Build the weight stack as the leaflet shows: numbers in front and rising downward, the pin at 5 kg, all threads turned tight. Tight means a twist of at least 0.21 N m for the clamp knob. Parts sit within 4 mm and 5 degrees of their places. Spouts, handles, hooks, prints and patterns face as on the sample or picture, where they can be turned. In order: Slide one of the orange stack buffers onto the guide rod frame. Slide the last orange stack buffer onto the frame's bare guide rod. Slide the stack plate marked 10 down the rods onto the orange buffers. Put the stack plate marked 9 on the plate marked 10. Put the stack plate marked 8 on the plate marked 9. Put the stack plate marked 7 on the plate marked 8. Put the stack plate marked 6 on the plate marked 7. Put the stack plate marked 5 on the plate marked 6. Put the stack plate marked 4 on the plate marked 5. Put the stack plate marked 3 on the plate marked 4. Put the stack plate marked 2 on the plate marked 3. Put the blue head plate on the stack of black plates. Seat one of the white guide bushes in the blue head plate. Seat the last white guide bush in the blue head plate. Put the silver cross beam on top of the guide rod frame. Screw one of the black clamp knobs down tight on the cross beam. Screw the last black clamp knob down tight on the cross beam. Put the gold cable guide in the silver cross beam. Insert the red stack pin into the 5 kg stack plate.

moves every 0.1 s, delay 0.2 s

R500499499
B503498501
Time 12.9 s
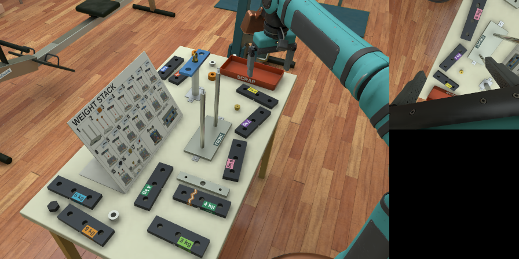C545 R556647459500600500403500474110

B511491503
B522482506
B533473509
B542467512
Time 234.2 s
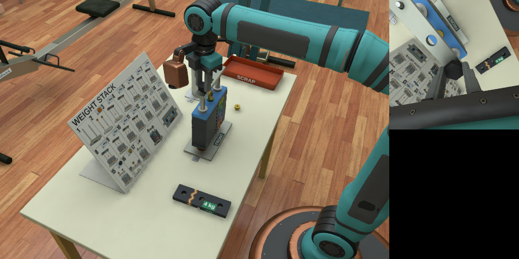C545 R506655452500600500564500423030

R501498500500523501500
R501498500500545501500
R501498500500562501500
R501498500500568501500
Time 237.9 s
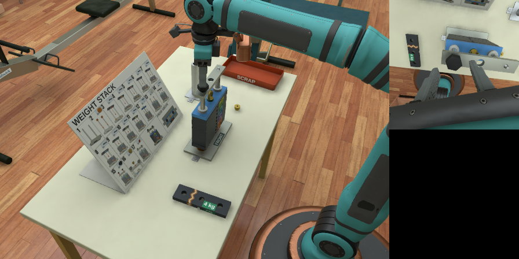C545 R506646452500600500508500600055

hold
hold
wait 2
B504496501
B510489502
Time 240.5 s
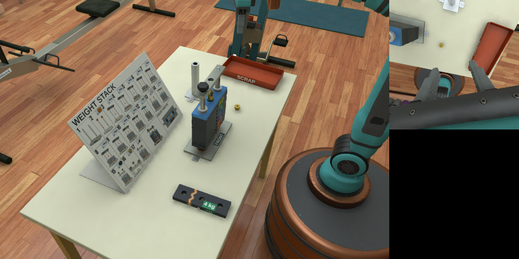C545 R540645526500600500499500600055

hold
hold
hold
hold
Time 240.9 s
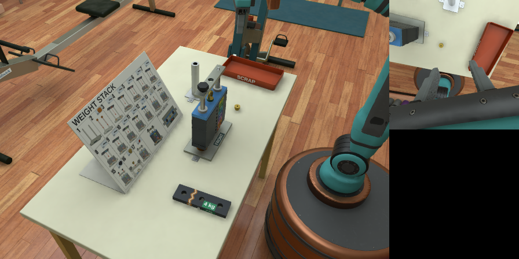C545 R539645525500600500499500600055

R493506501500498500490
R483513503500494500500
R469523506500484500500
R461528508500474500500
R458530508500464500500
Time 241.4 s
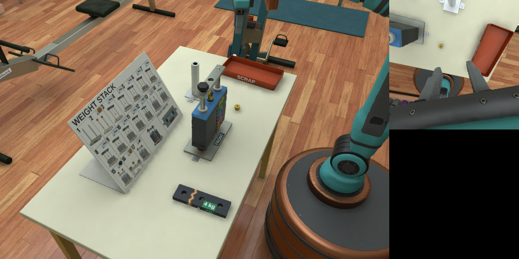C545 R537647526500600500497500600045

R458529507500459501500
R460527506500457501500
R462526506500456501500
R463525506500456500500
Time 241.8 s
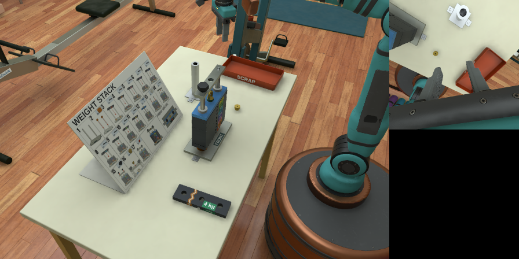C545 R523657528500600500461501592045

R462524507500456501500
R462522508500456501500
R461521509500456501500
R460520511501456501500
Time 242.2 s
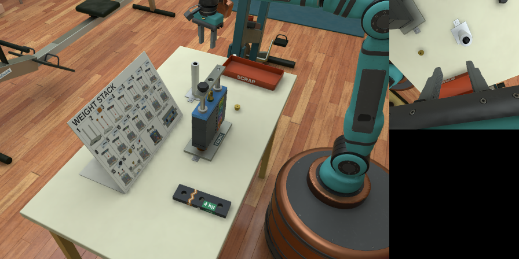C545 R508667531500600499416501555045

R460521511501456501500
R461522511500455501500
R462523510500455500500
R463524509500456500500
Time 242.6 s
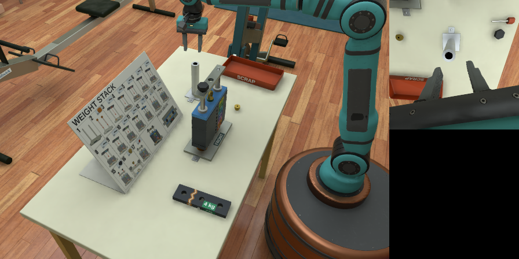C545 R494675535500600500400500505045

R463525508500456501500
R464526507500456501500
R465527507500456501500
R465529507500456501500
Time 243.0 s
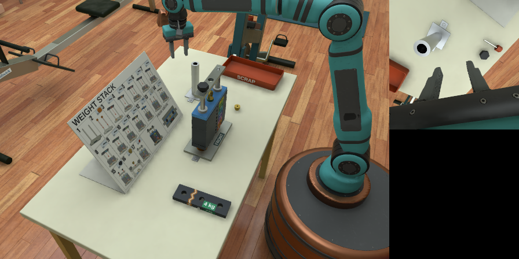C545 R482682537501600500408501460045

R466531506500456501500
R466534505500456501500
R467537505500457501500
R469540504500459501500
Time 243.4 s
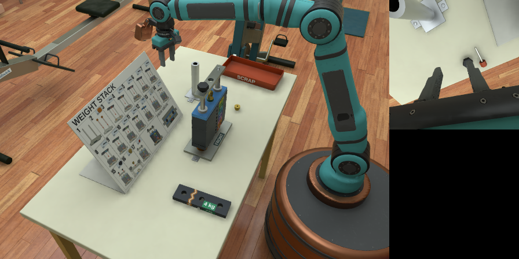C545 R468694540501600500446500416045

R472542504500463500500
R480539502500472500500
R488532501500483500500
R495519500500492501500
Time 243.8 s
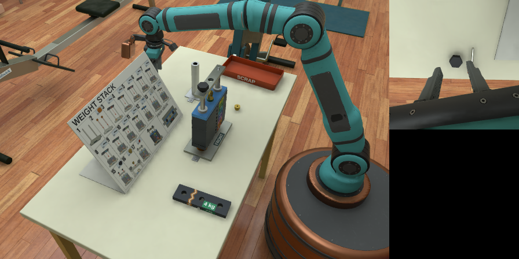C545 R459706541500600500486500401045

R499509500
hold
hold
hold
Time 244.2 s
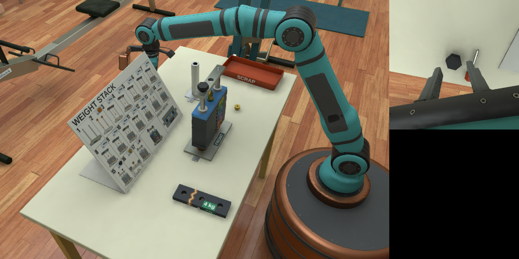C545 R455715542500600500502500400045

R502506499
R502515500
R501522500
R501522500
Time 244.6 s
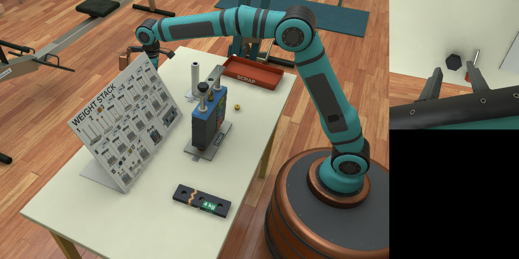C545 R455717542500600500502500400045

R501515500
hold
hold
R501498499500500500460
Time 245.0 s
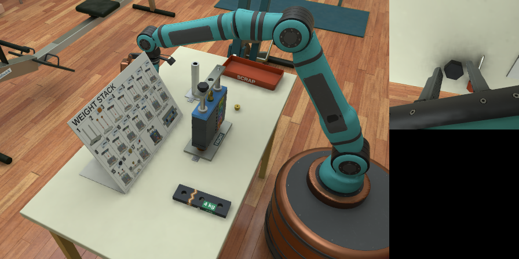C545 R455724542500600500502500400045

R501498499500500500460
R501498499500500500461
hold
hold
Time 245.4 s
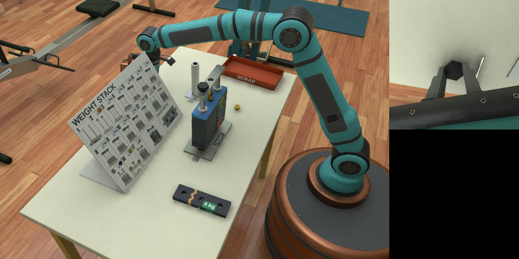C545 R455724542500600500502500400030

hold
R501487500
R501474500500499501500
R501453499500495501500
R501438497500489501500
R502425495500482500500
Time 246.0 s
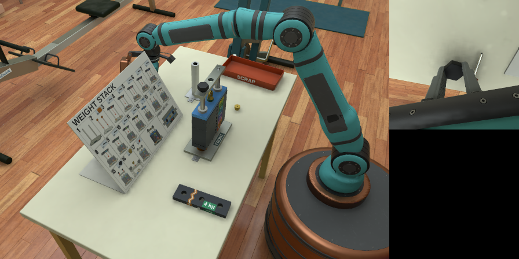C545 R455718542500600500503500400030

R505420492499476500500
R510419488499470500500
R514422484498466500500
R519429480499463500500
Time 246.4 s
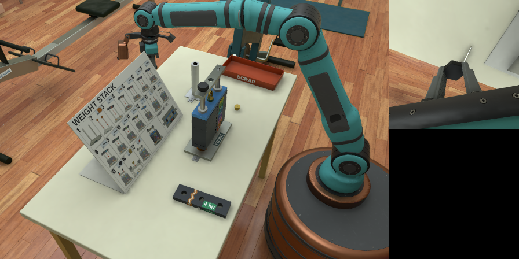C545 R456695540499600499524499403030

R524436476499461500500
R530444471499459500500
R535451467499458500500
R539458463499457499500
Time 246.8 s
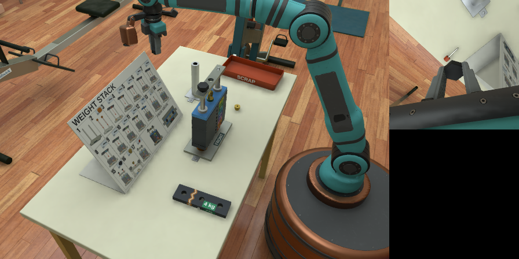C545 R463670532500600498568499427030

R542463460499457499500
R544468458499457499500
R546470457500458500500
R547473456500458500500
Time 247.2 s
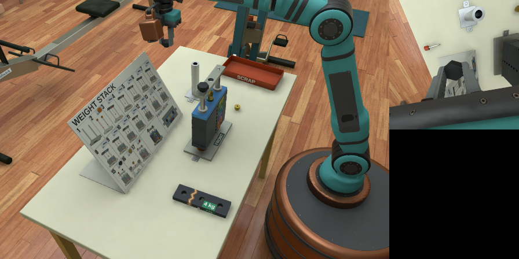C545 R475658521501600497593498464030

R547474455500458500500
R547475455500458500500
R546476455501458500500
R546478456501457500500
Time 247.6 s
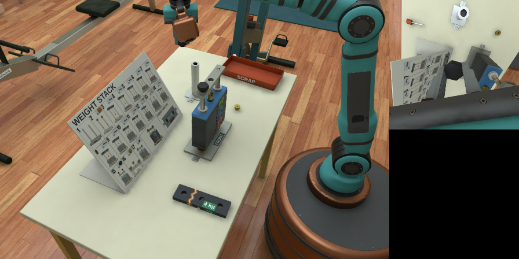C545 R490649506502600499599498513030

R545481457501456501500
R543488459500455501500
R541495462500456501500
R536507467500459501500
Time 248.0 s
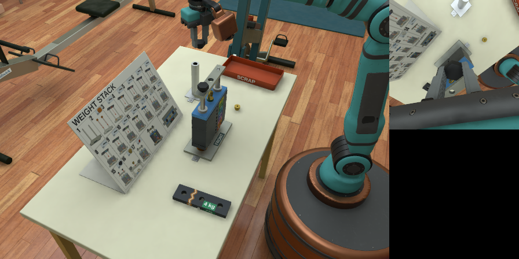C545 R506642492501600501580499560030

R530517474500464501500
R521525483499474500500
R513527490499485500500
R506520495500493500500
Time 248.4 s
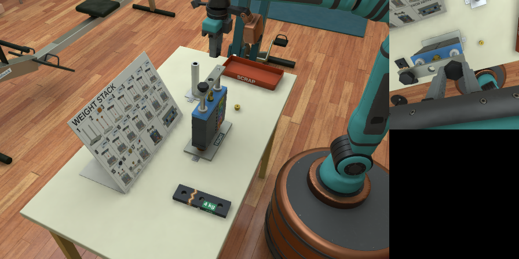C545 R517645481499600501543499590030

R503509498500498500500
hold
hold
hold
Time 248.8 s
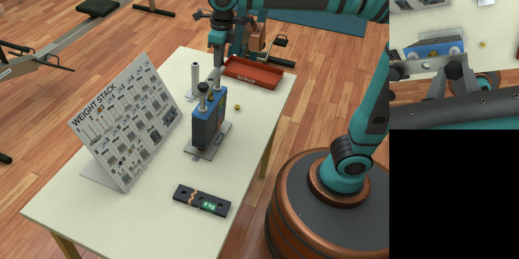C545 R519652479499600501535500594030

R501501499
R501503500
R501505500
R502506500
R502506500
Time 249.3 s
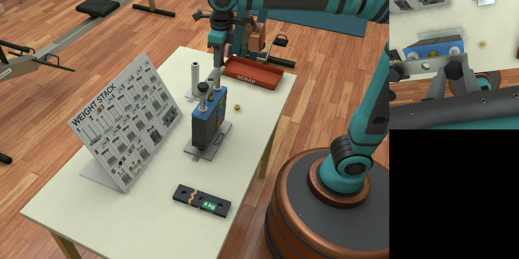C545 R519652479500600500535500594030

R502505499
hold
R501501499
hold
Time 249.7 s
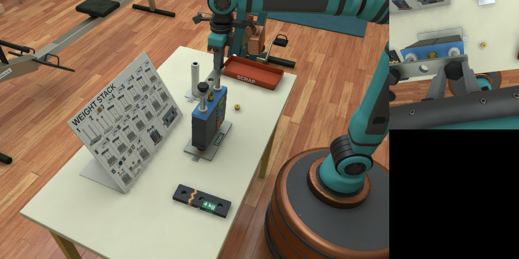C545 R519655479500600500535500594030

hold
R501501499500522501500
R501501499500544501500
R501501499500562501500
R501501499500567501500
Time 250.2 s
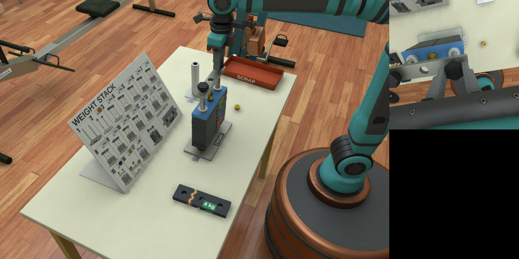C545 R519655479499600500546500589029

R501501499499568501500
R501501499499568501500
R501501499499568501500
R501501499500568501500
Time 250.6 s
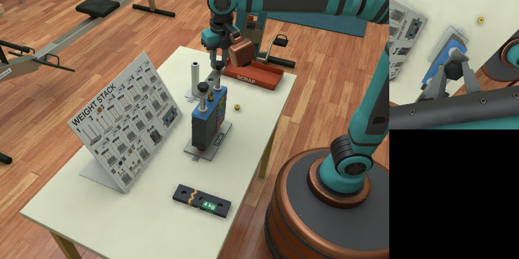C545 R519655480500600500598500522029

R501501499500568501500
R501501499500568501500
R501501499500568502500
R501501499500568502500
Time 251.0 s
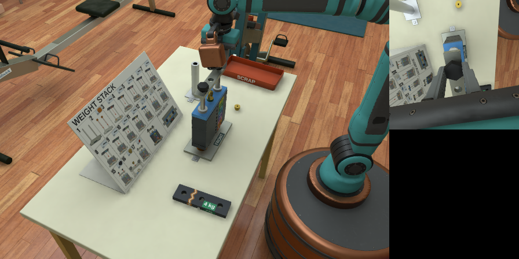C545 R519655480500600500589500454029

R501501499500569502500
R500501499500569502500
R500501499500568502500
R500501499500568502500
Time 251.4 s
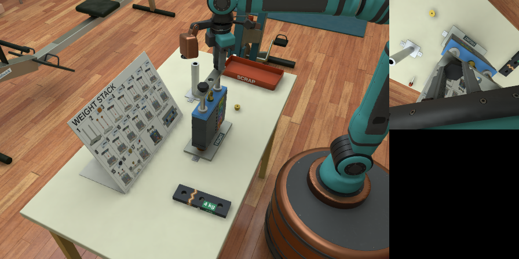C545 R520655479500600500529500404029

R500501499500568502500
R500501499500568501500
R500500500501568501500
R500500500501568501500
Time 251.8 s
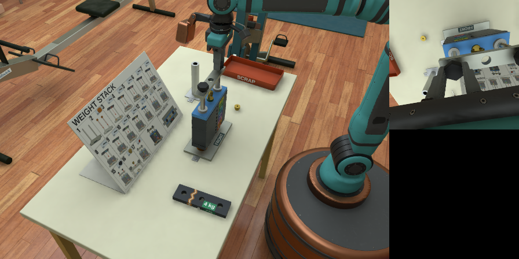C545 R520655479500600500451500413029

R501500500501568501500
R501500500501569501500
R501500500501569501500
R501500500500568501500
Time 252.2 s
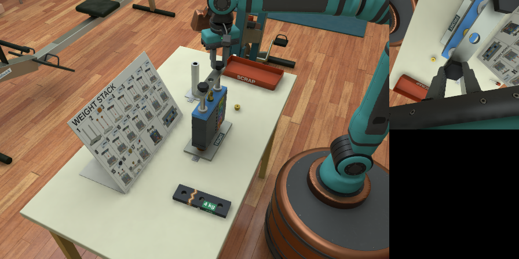C545 R519655479500600500403500474029

R501500500500568501500
R501500500500568501500
R501500500500568501500
R501500500500566501500
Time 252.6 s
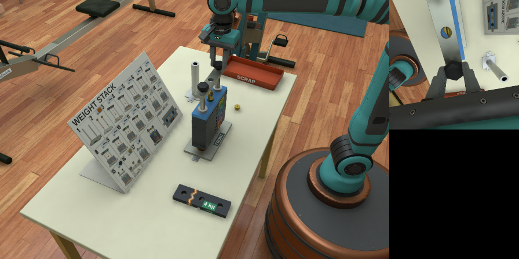C545 R519655479500600500420500560029

R501500500500558500500
R501500500500546500500
R501500499500529500500
hold
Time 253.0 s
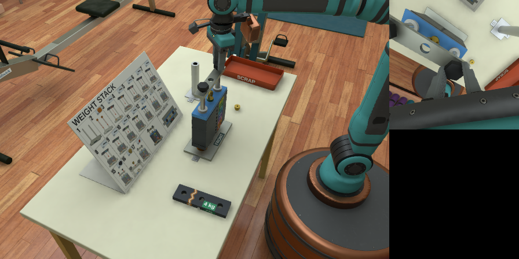C545 R519655479500600500477500597029

hold
hold
hold
R502500500500500501515
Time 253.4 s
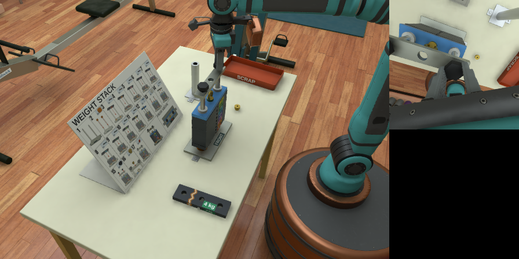C545 R519655479500600500489500599029

hold
hold
hold
R501499499501488500500
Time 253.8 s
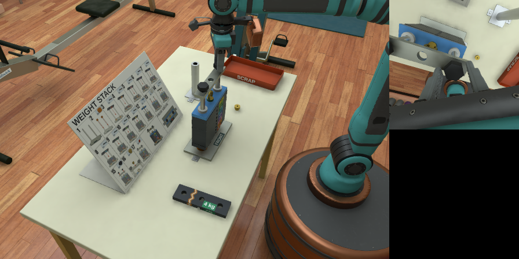C545 R519655479499600500489500599044

R501499499501465500500
R501499499501444499500
R501498500501433499500
R501498500501430500500
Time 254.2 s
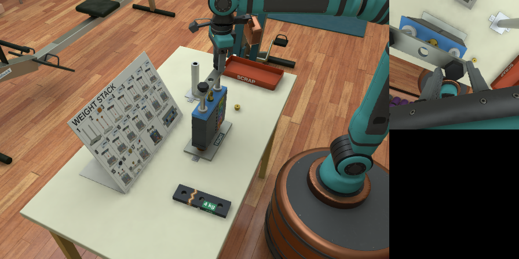C545 R519655479499600500468499595044

R501498499501429500500
R502499499500429500500
R501499499501429500500
R501499500500430500500
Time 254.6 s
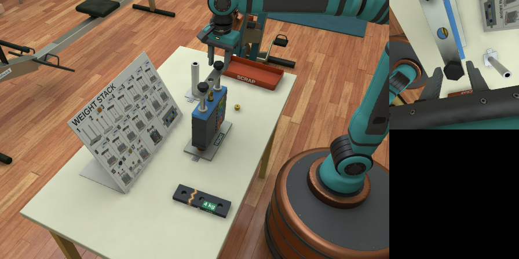C545 R519655479499600500409499540044

R502498500501430500500
R502498500501430500500
R502499499501429500500
R501499499500429500500
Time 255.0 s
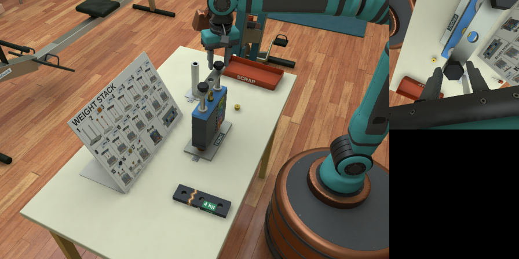C545 R519655479500600501413500450044

R501499499500429500500
R501498500500430500500
R502498500500430500500
R502498500500430500500
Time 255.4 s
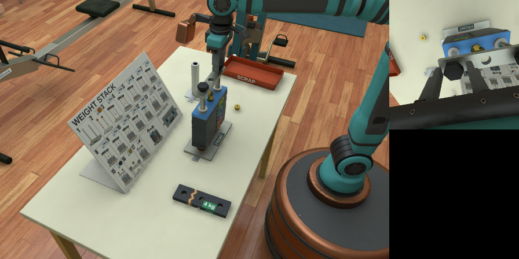C545 R519655479500600501469500405044

R501499500500429500500
R501499500500429500500
R501499499500429500500
R501499499501430500500
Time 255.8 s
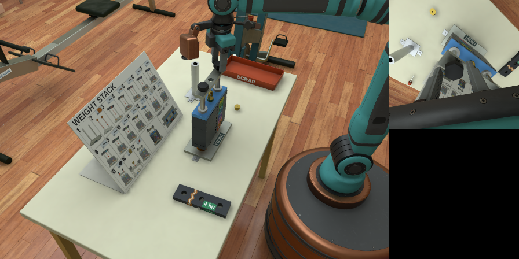C545 R519655479499600500550501413044

R501499499501430500500
R502499500501430500500
R502499500501429499500
R502498500501435499500
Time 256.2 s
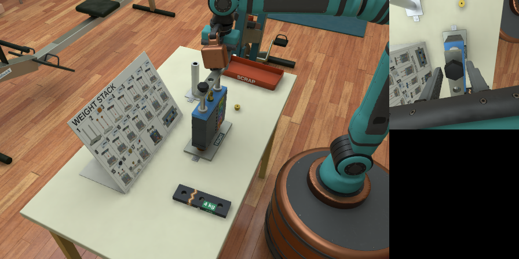C545 R519655479499600501599501489044

R501499499500446499500
R501499499500463499500
R501499499500480500500
hold
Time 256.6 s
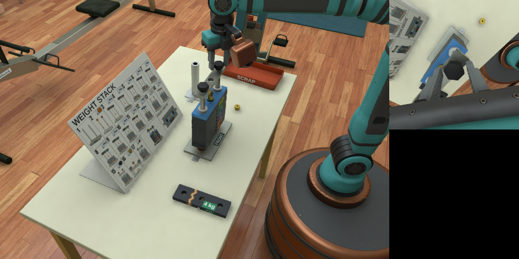C545 R519655479499600500587501550044

hold
hold
R501499500500501500460
R501499500500501500460
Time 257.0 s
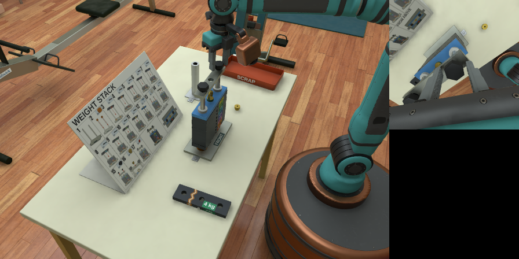C545 R519655479499600500580501559044

R501498500500500500464
hold
R501498499500503500500
R501498499500522500500
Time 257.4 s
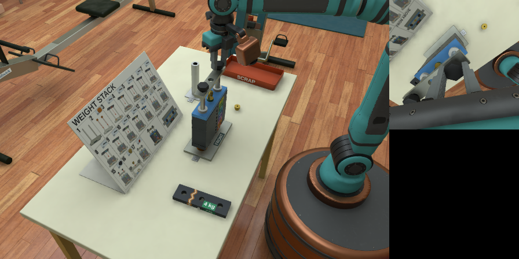C545 R519655479499600500581501559030

R501498499500542500500
R501498499500558500500
R501498499499564500500
R501498500499566501500
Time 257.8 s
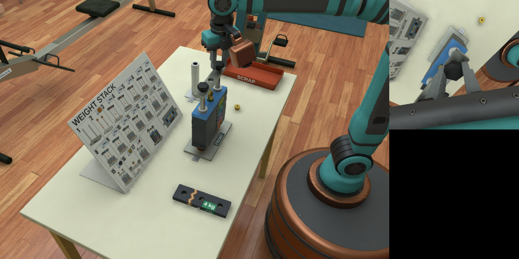C545 R519655479499600500594501534030

R501498500499566501500
R501498499499566501500
R501498499499565501500
R501498499499565501500
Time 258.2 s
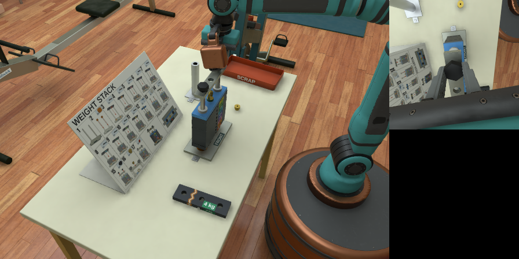C545 R519655479500600501586501450030

R501498499499565501500
R501498499499565502500
R501498499499565502500
R501498499499565502500
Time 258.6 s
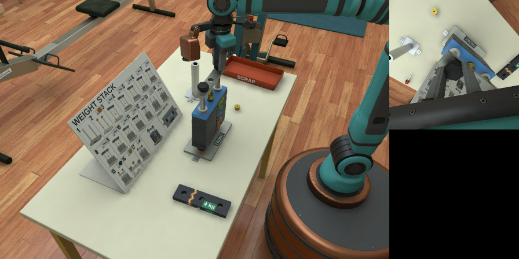C545 R519655479500600501527501404030

R501498499500566502500
R501498499500566502500
R501498499500565502500
R501498499500565502500
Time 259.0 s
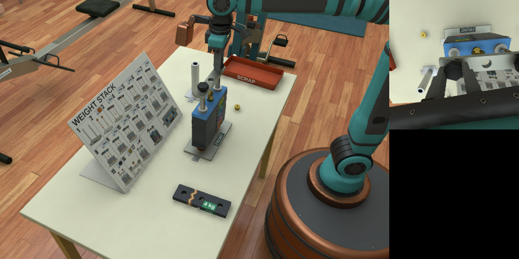C545 R519655479501600500452501413030

R501498499500565502500
R501498499500565502500
R501498499501565502500
R501498499501565502500
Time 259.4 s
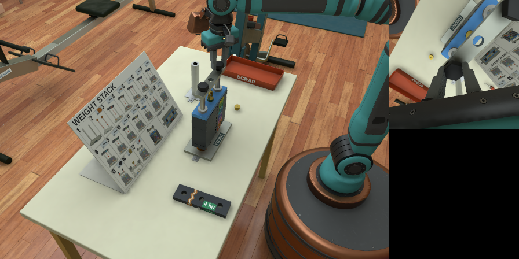C545 R519655479501600500404500471030

R501498499501565502500
R501498499500565501500
R501498499500566501500
R501498499500566501500
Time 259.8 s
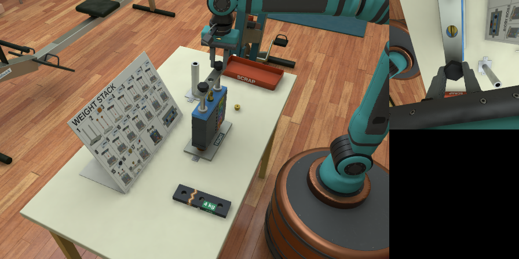C545 R519655479500600500407500537030

R501498499500564501500
R501497499500555501500
R501497499501544501500
R501497499501527501500
